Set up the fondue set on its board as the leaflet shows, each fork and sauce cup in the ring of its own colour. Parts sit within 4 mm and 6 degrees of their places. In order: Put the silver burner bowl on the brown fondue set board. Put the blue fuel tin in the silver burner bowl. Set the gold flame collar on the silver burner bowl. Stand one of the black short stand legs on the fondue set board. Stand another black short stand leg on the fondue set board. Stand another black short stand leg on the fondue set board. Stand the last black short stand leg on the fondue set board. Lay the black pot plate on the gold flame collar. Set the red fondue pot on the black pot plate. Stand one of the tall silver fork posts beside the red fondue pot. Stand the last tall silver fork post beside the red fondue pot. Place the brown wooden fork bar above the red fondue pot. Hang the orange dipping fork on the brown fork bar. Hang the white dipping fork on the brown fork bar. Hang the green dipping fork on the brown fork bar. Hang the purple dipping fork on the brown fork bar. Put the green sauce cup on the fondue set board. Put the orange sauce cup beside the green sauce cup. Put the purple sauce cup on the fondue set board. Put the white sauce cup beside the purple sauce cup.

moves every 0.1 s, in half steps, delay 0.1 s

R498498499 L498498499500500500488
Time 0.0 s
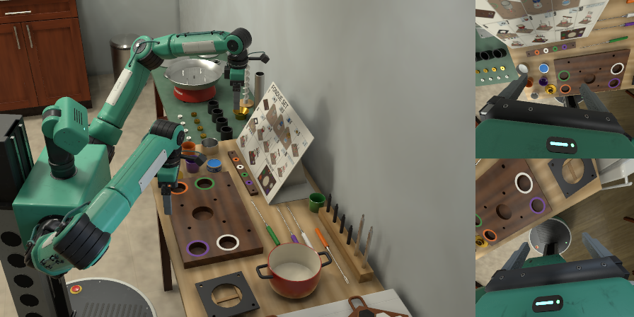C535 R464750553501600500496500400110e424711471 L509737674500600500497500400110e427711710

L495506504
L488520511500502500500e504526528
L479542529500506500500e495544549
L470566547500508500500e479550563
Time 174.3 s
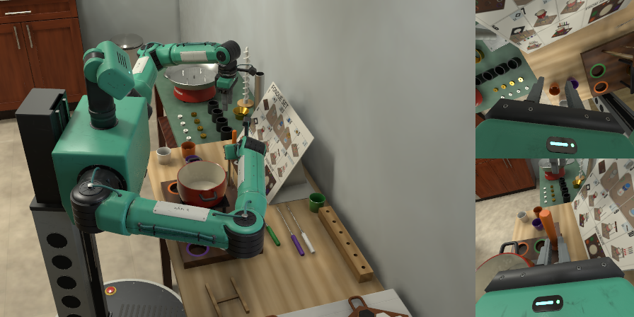C535 R508769641477557579596500528013e513736505 L500762705500600500471500404044e424736752

R499498497500500500515
hold
hold
hold
R498492492
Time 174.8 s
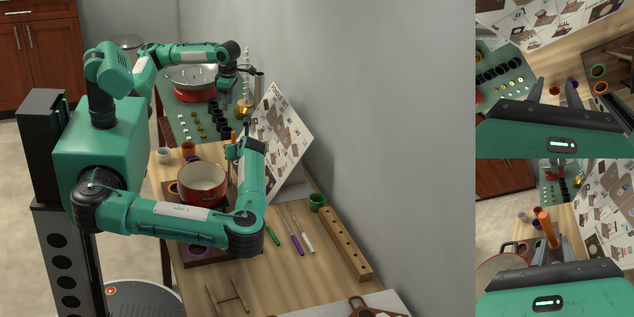C535 R508769641477557579596500528028e513736505 L500762705500600500471500404044e424736752

R504484479
R506468471504492490500
R510450473507482474500
R514448474510472461497
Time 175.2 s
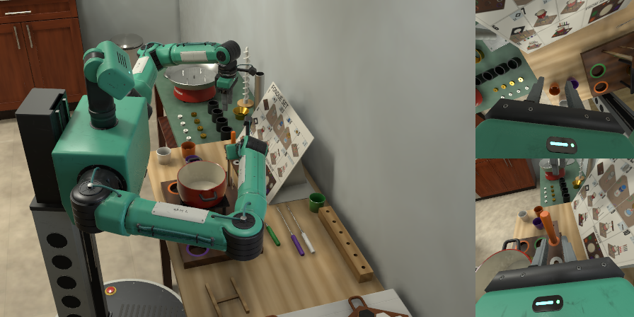C535 R509765637477557579595497530028e512735501 L500762705500600500471500404044e424736752

R520462475512464451500
R527484472514462447500
R531498470514462447500
R536512466514462447500
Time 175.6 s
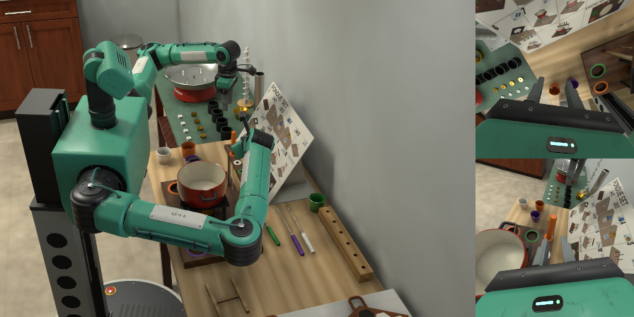C535 R514757632477558578578464550025e511737498 L500762705500600499471500404044e424736752

R538520465514462447500
R540528463514462447500
R543534461514462447500
R542538460514460447500
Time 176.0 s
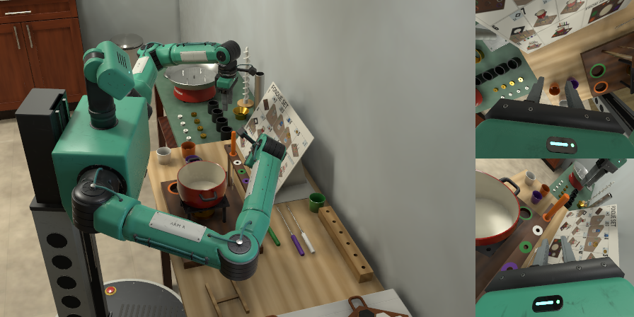C535 R523762624478559577541434563025e509746494 L500762705500600500471500404044e424736752

R542538460514460447500
R543538461514462447500
R543538461514462447500
R543538461514460447500
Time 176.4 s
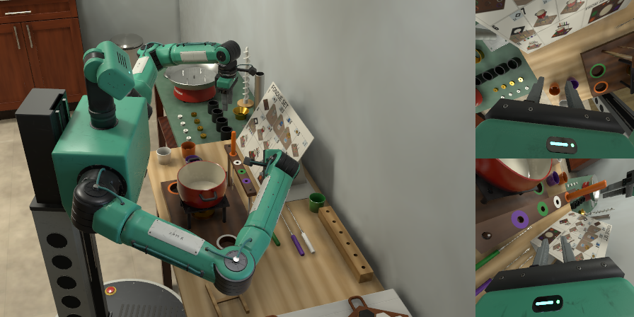C535 R533771616478560577493421561025e507756491 L500762705500600500471500404044e424736752

R543538458514460447500
R543538458511460448500
R542540460511460448500
R542540463513460449500
